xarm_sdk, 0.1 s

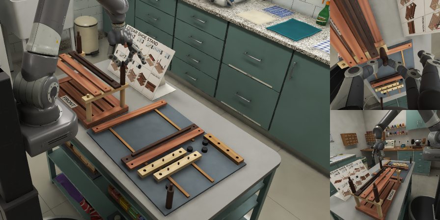R 581 221 297, 11 -3 -99, 91 -39 11, 10, tips 0 -18 175, 30 96 176, 0 16 178, -30 96 176. Base. Camera -329 -988 1131, 57 57 -59, 74 -67 8
arm.set_servo_cartesian([580.8, 221.2, 297.1, 173.6, -0.6, 67.1])
arm.set_gripper_position(58)
arm.move_thumb(0.0, -17.9, 175.0)
arm.move_index(30.3, 95.5, 175.8)
arm.move_middle(0.0, 15.7, 177.7)
arm.move_ring(-30.3, 95.6, 175.7)
base.move(0.0, 0.0, 0.0)

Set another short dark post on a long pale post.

arm.set_servo_cartesian([580.5, 220.5, 320.0, 173.6, -0.7, 67.1])
arm.set_gripper_position(113)
arm.move_thumb(0.0, -23.9, 175.0)
arm.move_index(30.3, 108.5, 168.8)
arm.move_middle(0.0, 21.7, 177.7)
arm.move_ring(-30.3, 108.6, 168.7)
